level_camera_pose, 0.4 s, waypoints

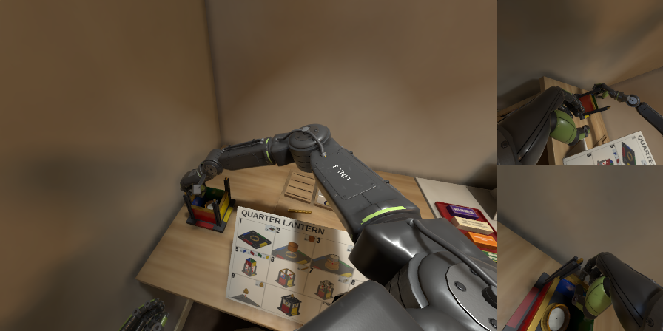R -210 573 467, -2 100 4, -96 -3 29, 1, tips 18 35 106, 19 56 108, 7 45 62, -10 43 56, -22 42 51. L -202 527 95, 62 -8 78, 75 -26 -61, 26, tips 15 -27 124, 21 -67 125, 4 -67 126, -12 -68 122, -27 -70 109. Base. Camera 678, 0 67 75, 100 0 0
R448643367498600504404497529001t500500500i500500500m500500500r500500500l500500500 L449632274562492578575474439026t500500500i500500500m500500500r500500500l500500500 B500500500

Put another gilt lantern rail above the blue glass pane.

R448647367498600504404497529000t500504498i501496498m500499501 L449632274562492578575474439025i500500501r500501500
